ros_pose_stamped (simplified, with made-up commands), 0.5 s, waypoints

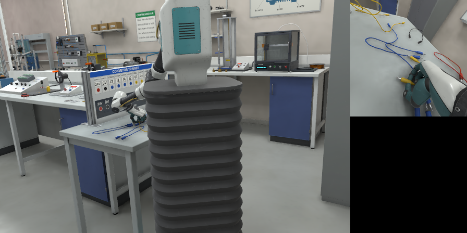R 223 -665 775, 4 -29 -96, -99 -14 0, 0, tips 18 35 105, 19 56 107, 7 44 64, -10 41 57, -21 41 52. Base. Camera 103 1119 1256, -6 -97 -25, -100 7 -6
pose: {position: {x: 0.2232, y: -0.6653, z: 0.7747}, orientation: {x: 0.747, y: -0.648, z: 0.111, w: 0.099}}
gripper: {position: 0.0000}
thumb: {thumb_x: 0.0178, thumb_y: 0.0353, thumb_z: 0.1050}
index: {index_x: 0.0191, index_y: 0.0557, index_z: 0.1068}
middle: {middle_x: 0.0068, middle_y: 0.0440, middle_z: 0.0639}
ring: {ring_x: -0.0102, ring_y: 0.0412, ring_z: 0.0568}
little: {little_x: -0.0215, little_y: 0.0407, little_z: 0.0517}
base: {forward: 0.0000, left: 0.0000, turn_left: 0.000}

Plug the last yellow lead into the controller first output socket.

pose: {position: {x: 0.2230, y: -0.6639, z: 0.8003}, orientation: {x: 0.735, y: -0.662, z: 0.110, w: 0.095}}
thumb: {thumb_x: 0.0185, thumb_y: 0.0393, thumb_z: 0.1042}
index: {index_x: 0.0200, index_y: 0.0508, index_z: 0.1053}
middle: {middle_x: 0.0068, middle_y: 0.0450, middle_z: 0.0627}
ring: {ring_x: -0.0101, ring_y: 0.0437, ring_z: 0.0553}
little: {little_x: -0.0217, little_y: 0.0422, little_z: 0.0512}
base: {forward: 0.0001, left: 0.0001, turn_left: 0.000}
